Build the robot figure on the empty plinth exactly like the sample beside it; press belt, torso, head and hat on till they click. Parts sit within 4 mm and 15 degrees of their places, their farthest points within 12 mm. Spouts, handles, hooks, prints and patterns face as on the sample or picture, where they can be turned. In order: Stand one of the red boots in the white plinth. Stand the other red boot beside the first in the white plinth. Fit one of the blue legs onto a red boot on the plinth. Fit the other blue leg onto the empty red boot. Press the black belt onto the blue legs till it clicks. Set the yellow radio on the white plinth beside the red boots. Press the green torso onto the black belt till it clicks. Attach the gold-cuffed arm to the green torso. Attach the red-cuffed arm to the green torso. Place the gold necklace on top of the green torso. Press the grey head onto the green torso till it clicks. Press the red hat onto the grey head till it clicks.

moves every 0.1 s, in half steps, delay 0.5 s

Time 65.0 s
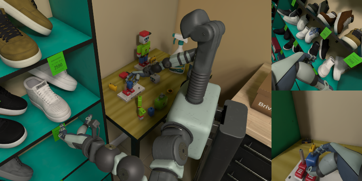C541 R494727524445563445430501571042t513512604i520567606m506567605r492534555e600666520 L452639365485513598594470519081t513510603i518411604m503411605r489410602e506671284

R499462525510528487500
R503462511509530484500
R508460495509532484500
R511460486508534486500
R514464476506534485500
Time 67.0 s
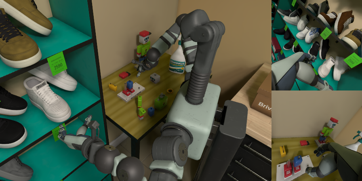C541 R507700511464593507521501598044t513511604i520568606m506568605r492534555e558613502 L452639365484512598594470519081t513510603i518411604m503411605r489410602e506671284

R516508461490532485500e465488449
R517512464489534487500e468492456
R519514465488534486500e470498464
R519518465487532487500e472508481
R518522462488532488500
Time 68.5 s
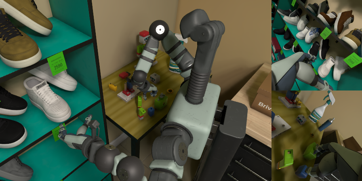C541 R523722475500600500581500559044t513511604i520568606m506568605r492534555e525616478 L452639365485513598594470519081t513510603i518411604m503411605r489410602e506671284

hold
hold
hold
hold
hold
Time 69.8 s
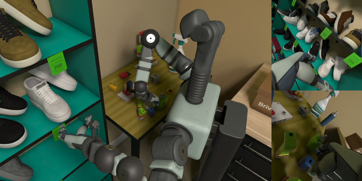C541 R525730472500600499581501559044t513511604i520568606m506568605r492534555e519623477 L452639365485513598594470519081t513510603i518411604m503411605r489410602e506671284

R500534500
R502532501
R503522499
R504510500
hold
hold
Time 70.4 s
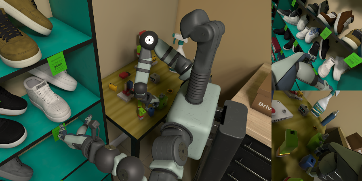C541 R525734472500600499581500559044t513511604i520568606m506568605r492534555e515628477 L452639365485513598594470519081t513510603i518411604m503411605r489410602e506671284

hold
Rt500502500i500498500m500498500
Rt500505500i500495500m500495500
Rt500505500
Rt500505500i500495500m500495500
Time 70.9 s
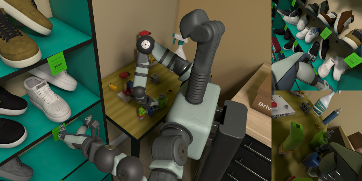C541 R525738472500600499581500559044t513511604i520568606m506568605r492534555e514630477 L452639365485513598594470519081t513510603i518411604m503411605r489410602e506671284

Rt500504500i500494500m500495500
Rt500504500i500494500m500495500
Rt500501500i500494500m500495500
Rt500504499i500497499m500499499
Rt501511498i499495499m499497499r500501499
Rt502519496i499493498m499495498r500500497
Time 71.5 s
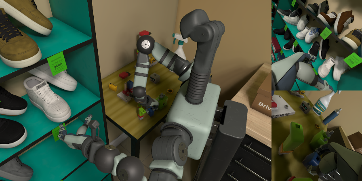C541 R525738472500600499581500559032t513517605i520561606m506561605r492534555e514630477 L452639365485513598594470519081t513510603i518411604m503411605r489410602e506671284

Rt502518496i499492498m499493498
Rt502518495i499490497m500491497r500500498
Rr500500498
Rt501517496r500500498
Ri499490498r500500498
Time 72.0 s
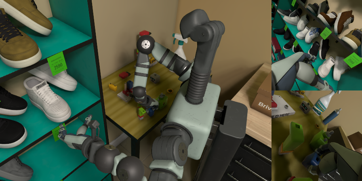C541 R525738472500600499581501559029t513518604i520559606m505560605r492534554e514630477 L452639365485513598594470519081t513510603i518411604m503411605r489410602e506671284

R502498501
R502492501r500500498
R502482501
R503466502500496500500
R502452504500492500500t502518496r500501499e525460501
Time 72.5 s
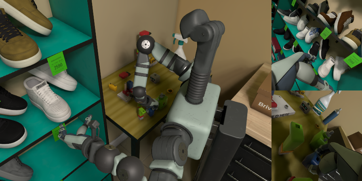C541 R525738472500600499581500559029t512518604i520559605m505559605r492534550e514630477 L452639365485513598594470519081t513510603i518411604m503411605r489410602e506671284

R499444506500482500500e528454496
R496444511500470500500
R492448514500464500500
R488452516500464500500r500501499
R484454519500464500500
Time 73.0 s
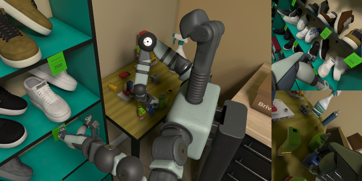C541 R524730472500600499578501562029t512518604i520559606m505559605r492534548e517625477 L452639365485513598594470519081t513510603i518411604m503411605r489410602e506671284

R484458523500462500500
R482462527500462500500
R479466527500464500500
R477468531500464500500
R476470532502462501500
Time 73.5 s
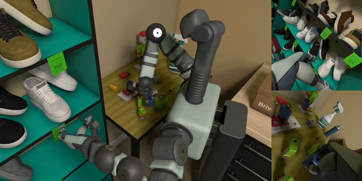C541 R521718475500600499557501582028t512518604i520559606m505559605r492536547e526612473 L452639365485512598594470519081t513510603i518411604m503411605r489410602e506671284

R474472533502464501500
R472476535500464500500
R471480537500464500500e531496530
R471482537500462500500e531498534
R470486536500462500500
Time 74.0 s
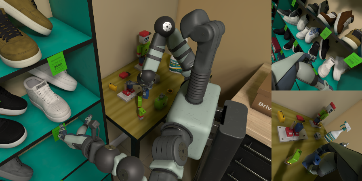C541 R515709483500600499526501597028t512518604i520559606m505559605r492536547e535605473 L452639365485513598594470519081t513510603i518411604m503411605r489410602e506671284

R470488536499462502500
R469490537499462502500
R470492538500464500500
R470494538500464500500
R468498539500462500500
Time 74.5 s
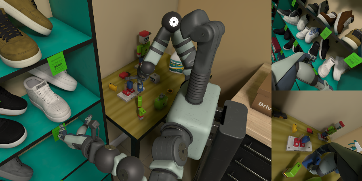C541 R506704492500600500492500600028t512518604i520559606m505559605r492536547e543603480 L452639365485513598594470519081t513510603i518411604m503411605r489410602e506671284

R468500539500462500500
R470504538500462500500
R470506538500462500500
R470512536500464500500
R471518534501470503500
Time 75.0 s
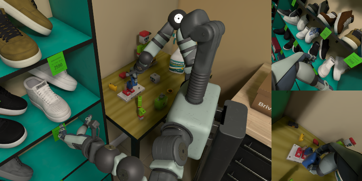C541 R496702503500600499456501590028t512518604i520559606m505559605r492536547e551606491 L452639365485513598594470519081t513510603i518411604m503411605r489410602e506671284

R476524530501476503500
R485522521500486500500
R494518510500494500500
R498508503
hold
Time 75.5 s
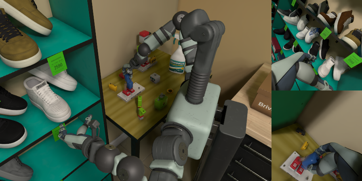C541 R488705511500600499433500574028t512518604i520559606m505559605r492536547e557613502 L452639365485513598594470519081t513510603i518411604m503411605r489410602e506671284

hold
Rt503518496m500492498
hold
hold
R503502499
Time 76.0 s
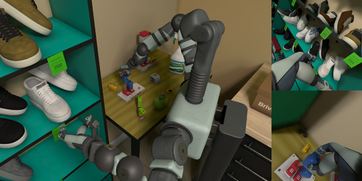C541 R485709515500600499428500569028t512518604i520559606m505559605r492536547e557616505 L452639365485513598594470519081t513510603i518411604m503411605r489410602e506671284

R501504498500502500500
R501508498
R500508500
R502510501
R503510502
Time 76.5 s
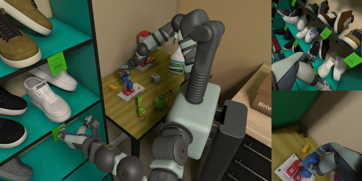C541 R486709515499600499428500569028t513518605i520559606m506559605r492536547e556616505 L452639365485513598594470519081t513510603i518411604m503411605r489410602e506671284

R504508500
R503508499
hold
hold
hold
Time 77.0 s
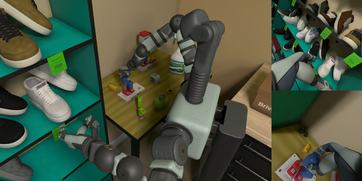C541 R485712515500600499429500570028t514518605i520559606m506559605r492536547e555617505 L452639365485513598594470519081t513510603i518411604m503411605r489410602e506671284

R503500499
hold
R503506499t501518495
R502514501e493514508
R502526501
R502536501
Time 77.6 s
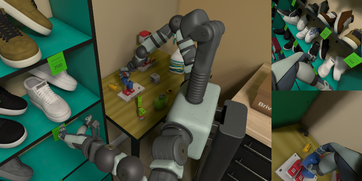C541 R485713514500600499429500570028t514518605i520559606m506559605r492536547e554618505 L452639365485513598594470519081t513510603i518411604m503411605r489410602e506671284

R503542499
R503540499
R501534498
R503526499
R503516499
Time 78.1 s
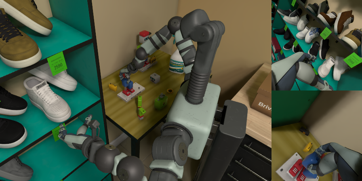C541 R485718514500600499429500570028t513518604i520559606m506559605r492536547e552621507 L452639365485513598594470519081t513510603i518411604m503411605r489410602e506671284

R503510499
hold
R500502500
hold
hold
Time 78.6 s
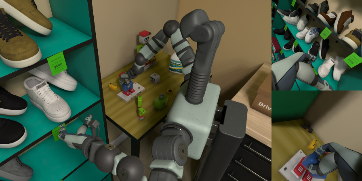C541 R485727514500600499429500570028t513518604i520559606m506559605r492536547e548626508 L452639365485513598594470519081t513510603i518411604m503411605r489410602e506671284

R502500501
hold
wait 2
Rt502516497i499492498m499493498
Rt501507499i499497499m500497499
Rt500499500i500501500m501500500
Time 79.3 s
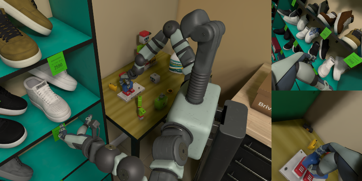C541 R485727515500600500429500570029t513518604i520559606m506559605r492536547e547626508 L452639365485513598594470519081t513510603i518411604m503411605r489410602e506671284

Rm500501500
Ri500501500m500501500
Rt500499500i500501500m500501500
Rt500498500i500503500m500503500
Rt500495500i500506500m500506500r500499502
Rt500496500m500505500r500499504
Rt500499500i500503500r500498505
Rm499501500r500499505
Rm499500500r500499504
Rr500500503
hold
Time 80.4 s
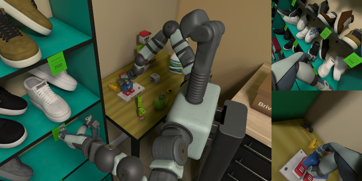C541 R485727515500600499429500570040t512512605i520565606m506565605r492535549e547626508 L452639365485513598594470519081t513510603i518411604m503411605r489410602e506671284

hold
R503490499t500498500i500502500m500502500
R503480499t500495500i500505500m500505500
R502462501
R496448502
R467444508502494501500
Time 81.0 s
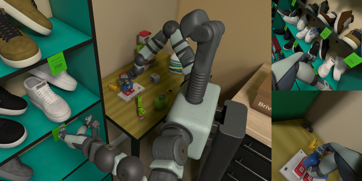C541 R485727515500600499429500570041t512513605i520566606m505566605r492534555e547626508 L452639365485513598594470519081t513510603i518411604m503411605r489410602e506671284

R435450515502488501500
R409466521500482500500
R396484522498478499500
R394502526500476500500
R394512526499478502500
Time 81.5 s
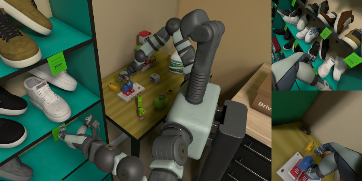C541 R482717515499600500427499569050t512508605i520571606m505571605r492534555e550621506 L452639365485513598594470519081t513510603i518411604m503411605r489410602e506671284

R397522525499478502500
R402532524502476501500
R412546520502478501500
R426556519499480502500
R448558513499484502500
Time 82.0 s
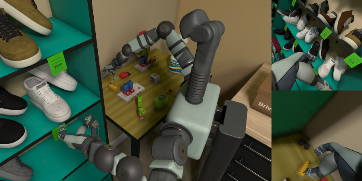C541 R453715522500600499415501552050t512508604i520571606m505571605r492534555e535627501 L452639365484513598594470519081t513510603i518411604m503411605r489410602e506671284

R471554511501490503500
R490540506
R500524504
R502510501
hold
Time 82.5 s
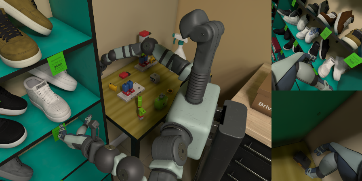C541 R434727526501600499407501537050t512508604i520571606m505571605r492534555e518649495 L451639365484513598594470519081t513510603i518411604m503411605r489410602e506671284

R503498499500498500500
hold
hold
hold
hold
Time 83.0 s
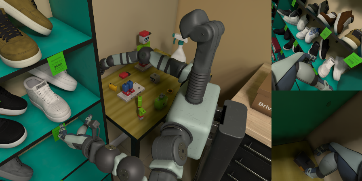C541 R432733527500600500407500536050t512508604i520571606m505571605r492534555e516656494 L452639365484513598594470519081t513510603i518411604m503411605r489410602e506671284

hold
R504498500
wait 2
R504504500
R506510501500502500500
R506522501
R504528500
R503534499
R503532499
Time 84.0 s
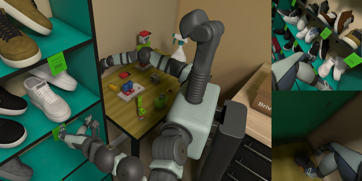C541 R432733527500600500406500535050t512508604i520571606m505571605r492534555e516656494 L452639365485513598594470519081t513510603i518411604m503411605r489410602e506671284

R504526500
R504514500
R504506500
hold
hold
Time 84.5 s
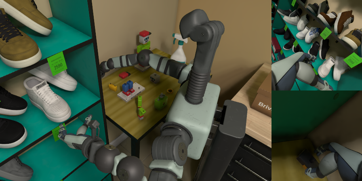C541 R432741527500600500407500536050t512508604i520571606m505571605r492534555e515662493 L452639365485513598594470519081t513510603i518411604m503411605r489410602e506671284

hold
Rt500505500i500497500m500496500
Rt500506500i500495500m500495500
Rm500495500
Rt500505500i500495500m500495500
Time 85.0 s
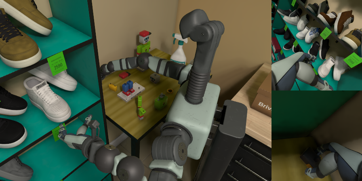C541 R432743527500600500407500536049t512509605i520570606m505570605r492534555e515664493 L452639365485513598594470519081t513510603i518411604m503411605r489410602e506671284

Rt500504500i500495500m500495500
Rt500499500i500497500m500499500
Rt501515498i499493499m500493498r500500499
Rt503531491i498486497m500486495r500500498
Rt505542483i498480494m499481492
Rm499481493r500500498
Rt505541482i498477493m499478492r500500498
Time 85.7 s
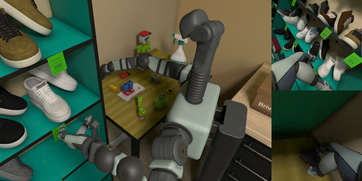C541 R432743527500600500407500536039t512513605i520564606m505565606r492534555e515664493 L452639365485513598594470519081t513510603i518411604m503411605r489410602e506671284

Rr500500498
Rr500500498
hold
Rt504540482r500500498
R503494499
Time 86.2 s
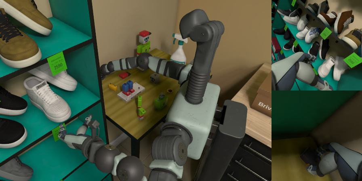C541 R432743527500600500407500536035t513516605i520564605m505564605r492534552e515664493 L452639365485513598594470519081t513510603i518411604m503411605r489410602e506671284

R503486499
R509472501r500501498
R518456501502502501500
R535446495500506500500
R556440491500512500500e543416533
R576440489500518500500r500501499e557410534
R588438485500520500500e566412530
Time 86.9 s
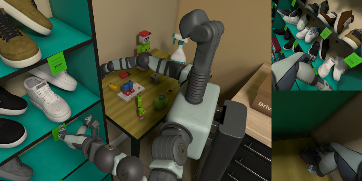C541 R433740527500600500407500536035t512516604i520564605m504564605r492534548e516661494 L452639365485513598594470519081t513510603i518411604m503411605r489410602e506671284

R595444484498520499500e568420522
R598450483498520499500e570432518
R600456484498522499500
R602460484498522499500
R601464485499520497500
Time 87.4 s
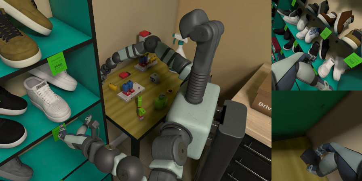C541 R450724524499600500412499548035t512516604i520564605m504564605r492536547e528638502 L452639365485513598594470519081t513510603i518411604m503411605r489410602e506671284

R597470485499518497500
R585482485500516500500
R570496488500512500500
R551508493499508497500
R530512497
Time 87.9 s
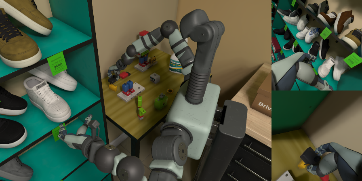C541 R473714520499600499422500562035t512516604i520564605m504564605r492536547e548622506 L452639365485513598594470519081t513510603i518411604m503411605r489410602e506671284

R514512499
R505506499
hold
hold
hold
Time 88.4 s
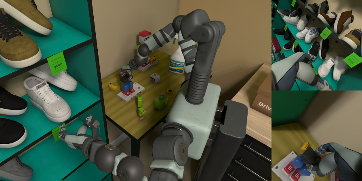C541 R489713518500600499428500570035t512516604i520564605m504564605r492536547e559619507 L452639365485513598594470519081t513510603i518411604m503411605r489410602e506671284

hold
hold
R500500500
hold
hold
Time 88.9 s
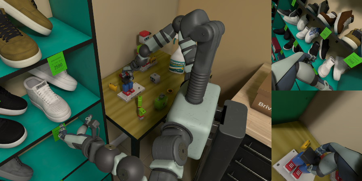C541 R489714518500600499428501570035t512516604i520564605m504564605r492536547e559619508 L452639365485513598594470519081t513510603i518411604m503411605r489410602e506671284

hold
R503500499
R502504501499500502500
R500506500
R502508501
R503508499e499512509
R503510499e499512509
R503510499e497508505
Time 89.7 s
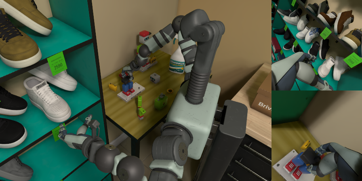C541 R489715518500600499428501570035t512516604i520564605m504564605r492536547e558620508 L452639365485513598594470519081t513510603i518411604m503411605r489410602e506671284

R503510499e495504501
R503510499
R503510499
R503510499
R503510499499498502500
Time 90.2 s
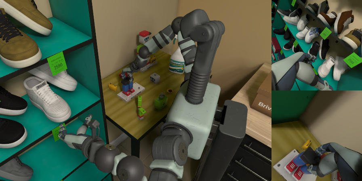C541 R489717518500600499428501570035t512516604i520564605m504564605r492536547e558622509 L452639365485513598594470519081t513510603i518411604m503411605r489410602e506671284

R503510499
R503510499500500500500
hold
R503508499
hold
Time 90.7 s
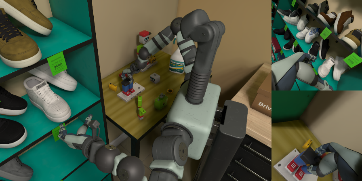C541 R489719518499600499428500569035t512516604i520564605m504564605r492536547e557623510 L452639365485513598594470519081t513510603i518411604m503411605r489410602e506671284

hold
R503506499
R503502499
hold
R502500501
hold
